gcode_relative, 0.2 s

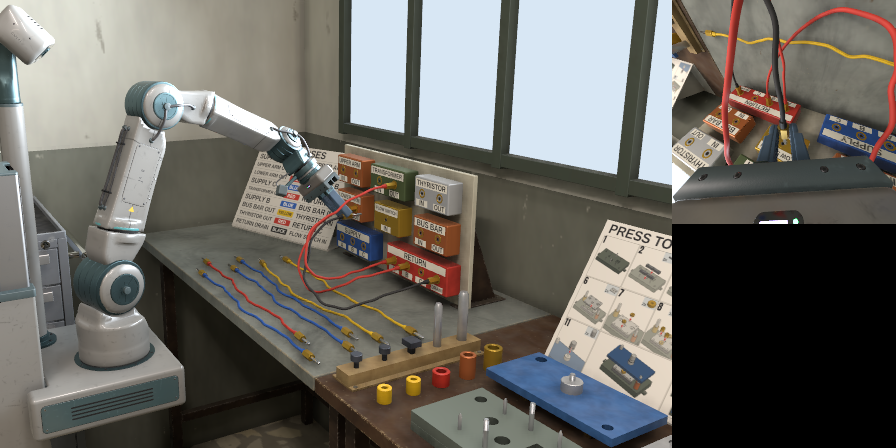R 634 3 188, 53 -41 -74, -2 87 -50, 15. Base. Camera -266 -1459 611, 50 83 -25, 86 -51 0

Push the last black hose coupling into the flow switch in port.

G91 G1 X21.0 Y-10.8 Z-14.7 A-0.3 B0.0 C-0.3 S0.0
